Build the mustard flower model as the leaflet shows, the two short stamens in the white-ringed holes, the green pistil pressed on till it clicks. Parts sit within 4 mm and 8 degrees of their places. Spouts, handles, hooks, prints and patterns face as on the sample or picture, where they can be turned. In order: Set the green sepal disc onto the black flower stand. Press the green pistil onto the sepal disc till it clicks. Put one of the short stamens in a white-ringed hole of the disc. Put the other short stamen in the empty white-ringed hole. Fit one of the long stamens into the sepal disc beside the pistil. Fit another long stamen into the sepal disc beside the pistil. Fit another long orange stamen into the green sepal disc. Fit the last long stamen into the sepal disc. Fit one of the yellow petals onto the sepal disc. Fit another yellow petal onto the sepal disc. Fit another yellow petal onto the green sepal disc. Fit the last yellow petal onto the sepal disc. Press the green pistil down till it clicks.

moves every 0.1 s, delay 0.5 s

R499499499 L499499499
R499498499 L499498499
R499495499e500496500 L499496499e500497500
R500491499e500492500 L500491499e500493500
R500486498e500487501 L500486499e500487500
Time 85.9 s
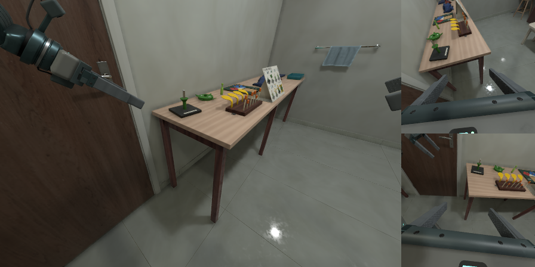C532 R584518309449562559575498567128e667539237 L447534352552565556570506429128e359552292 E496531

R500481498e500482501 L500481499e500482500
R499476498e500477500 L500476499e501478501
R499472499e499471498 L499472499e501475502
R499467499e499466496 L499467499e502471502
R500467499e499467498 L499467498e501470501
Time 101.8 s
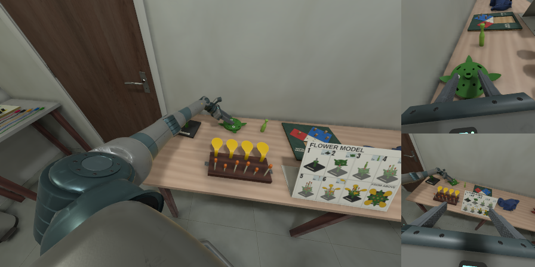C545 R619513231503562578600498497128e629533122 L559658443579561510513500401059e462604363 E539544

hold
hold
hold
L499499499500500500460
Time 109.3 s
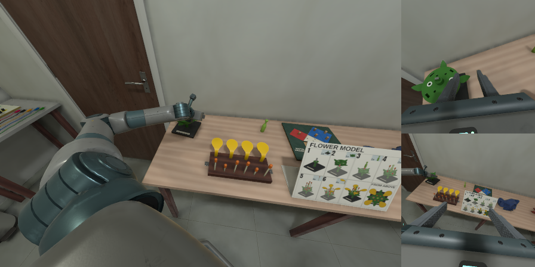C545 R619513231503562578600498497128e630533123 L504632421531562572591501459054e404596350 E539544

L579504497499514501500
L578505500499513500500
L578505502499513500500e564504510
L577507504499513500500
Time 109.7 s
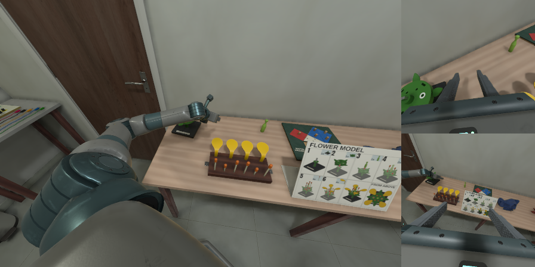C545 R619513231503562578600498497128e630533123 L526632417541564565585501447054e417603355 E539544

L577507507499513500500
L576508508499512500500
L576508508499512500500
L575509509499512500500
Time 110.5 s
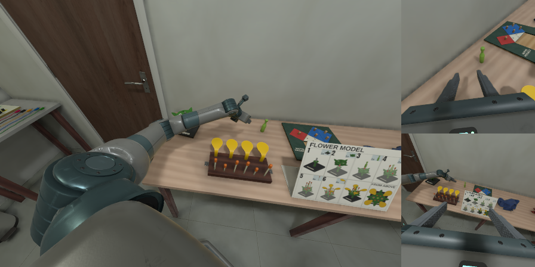C545 R619512231503562578600498497128e629533122 L576636418556567549566501425054e458608361 E539544

L518512508
L507507505
hold
hold
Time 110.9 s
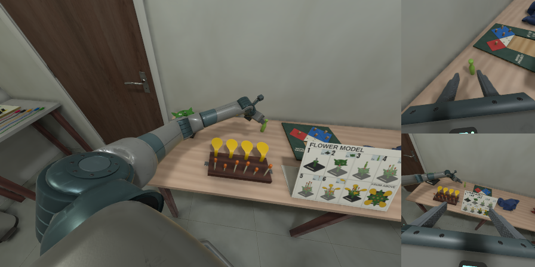C545 R619512231503562578600498497128e629533122 L601641422562567541555500416054e484603360 E539544

hold
hold
hold
hold
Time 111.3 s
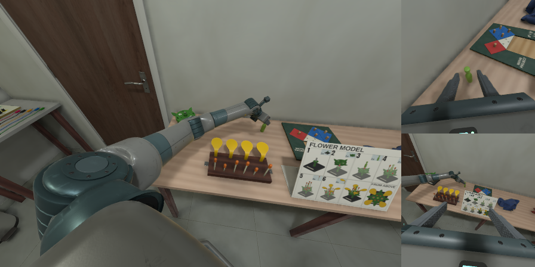C545 R619513231503562578600498497128e629533122 L608644424562568540553500415054e490602358 E539544

hold
L498499500
hold
hold
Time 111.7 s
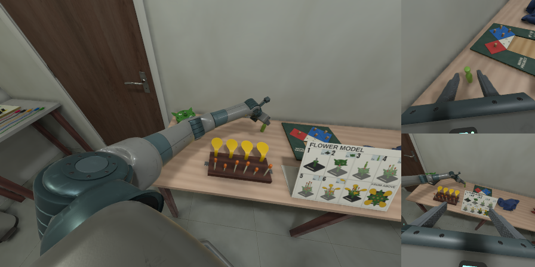C545 R619512231503562578600498497128e629533122 L608645424562568540554500416054e491602358 E539544

L501504503500500499500
L504509505
L509514507
L512516509
L513515509
L512512508
L507507505
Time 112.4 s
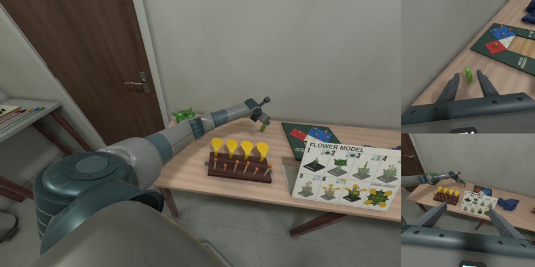C545 R619512231503562578600498497128e629533122 L608645425562567540554500416054e491602358 E539544

hold
L499501501
hold
hold
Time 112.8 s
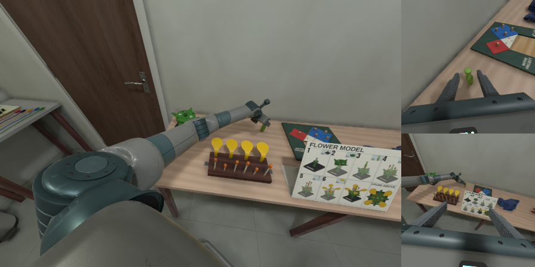C545 R619512231503562578600498497128e629533122 L612650427563567539553500415054e497602356 E539544

hold
hold
L499498499500500500460
L498498499500500500460
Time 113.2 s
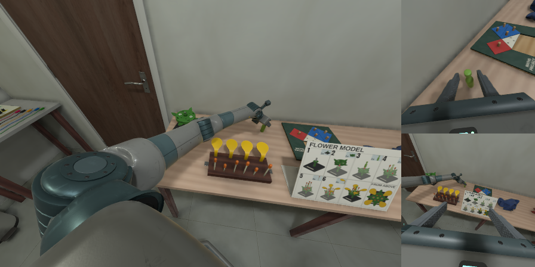C545 R619512231503562578600498497128e629533122 L614652429563567540554500416054e501601355 E539544

L498498499500500500460
L498499499500500500481
hold
hold
L498494500
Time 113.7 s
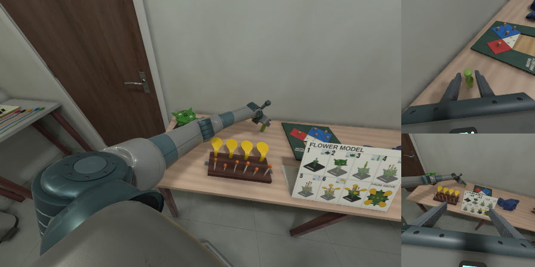C545 R619512231503562578600498497128e629533122 L614652429563567540554500416027e501601355 E539544

L497485500
L488475500
L471468501500499499500
L452468502
L437472503500498499500
L429476503
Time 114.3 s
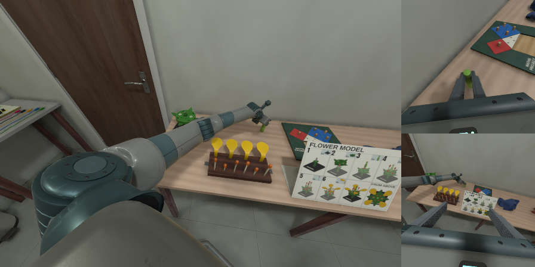C545 R619512231503562578600498497128e629533122 L614652429562567540554500416019e501601355 E539544

L426478503500498500500
L425479503500498500500
L425479503499498500500
L425479503500498500500
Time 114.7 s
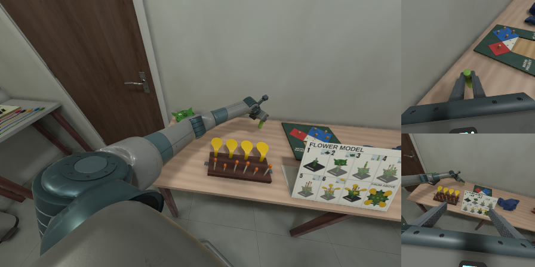C545 R618513231503562578600498497128e629533122 L605643429562567541555500416019e491600359 E539544

L424479504500498500500
L424478504500498500500
L424479504500498500500
L424478504500498500500
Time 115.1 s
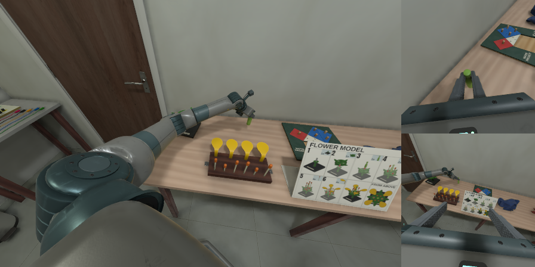C545 R619512231503562578600498497128e629533122 L583636430561566543557500418019e469602363 E539544

L424479503500498500500
L425479503500497500500
L425479503e437471488
L426479503500498501500e439467486
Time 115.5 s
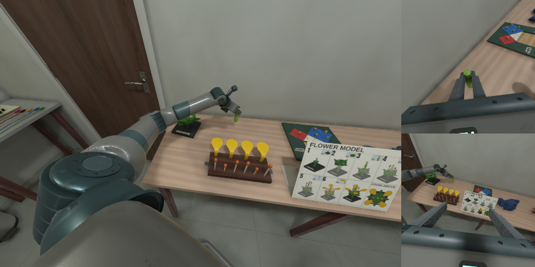C545 R619512231503562578600498497128e630533122 L557629431560566544559500419019e441599364 E539544

L425478504500498500500
L425479503500498500500
L426478503500498500500
L426478503500497500500
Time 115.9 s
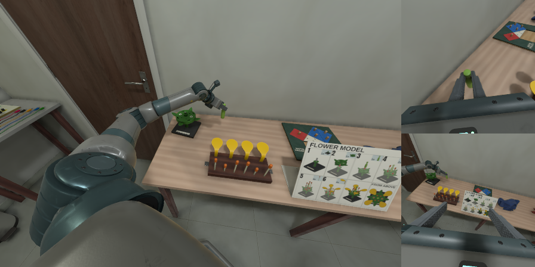C545 R619512231503562578600498497128e630533122 L534623432559566546561501421019e420592361 E539544

L426478503
L427480503500497501500
L428482503
L439490503500498500500
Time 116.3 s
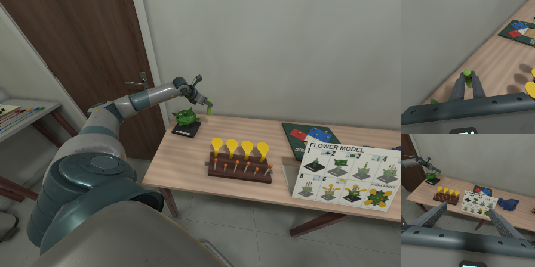C545 R619513231503562578600498497128e630533122 L510616434558566548563501422019e401580355 E539544

L456502502
L474509501500499500500
L488509500
hold
